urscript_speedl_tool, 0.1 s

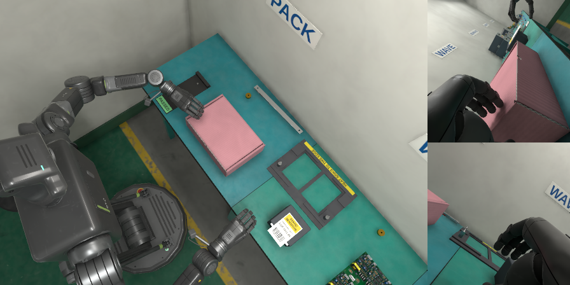R 128 1151 123, 51 70 50, 51 -72 48, 48, tips 15 15 125, 21 78 125, 5 78 125, -13 79 121, -28 81 110. L -67 1163 572, 59 80 -11, -52 48 71, 48, tips 15 -16 124, 21 -79 125, 4 -78 125, -12 -79 122, -27 -80 110. Base. Camera 1244, 1 94 35, 100 -1 0

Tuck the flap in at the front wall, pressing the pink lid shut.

speedl(in_tool([-0.234, -0.027, -0.018, 0.02, -0.17, 0.14]), a=5) # right
rq_move(127) # right
set_thumb([0.000, 0.000, 0.000]) # right
set_index([0.000, 0.000, 0.000]) # right
set_middle([0.000, 0.000, 0.000]) # right
set_ring([0.000, 0.000, 0.000]) # right
set_little([0.000, 0.000, 0.000]) # right
speedl(in_tool([0.000, 0.000, 0.000, 0.00, 0.00, 0.00]), a=5) # left
rq_move(133) # left
set_thumb([0.000, 0.000, 0.000]) # left
set_index([0.000, 0.000, 0.000]) # left
set_middle([0.000, 0.000, 0.000]) # left
set_ring([0.000, 0.000, 0.000]) # left
set_little([0.000, 0.000, 0.000]) # left
set_base([0.000, 0.000, 0.00])
